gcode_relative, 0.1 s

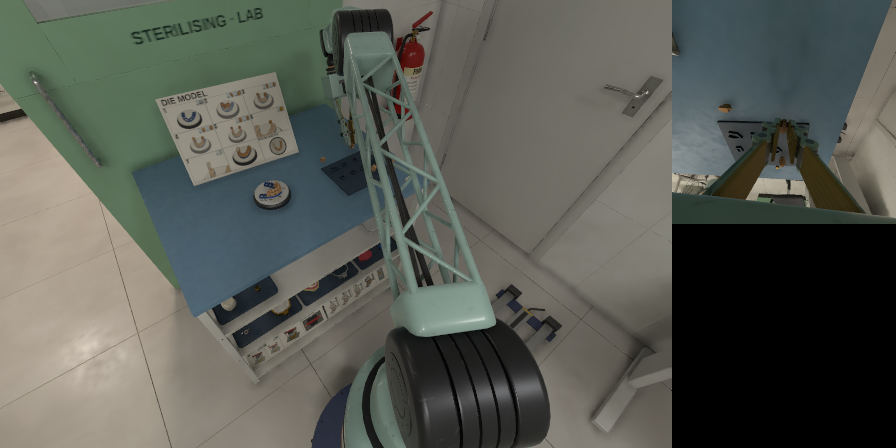R 847 -483 59, -42 6 -91, -14 -99 0, 14. Base. Camera 43 165 761, 52 -37 -77, -58 -81 0

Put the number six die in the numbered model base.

G91 G1 X1.1 Y-0.2 Z5.6 A0.3 B-3.5 C-1.2 S0.0
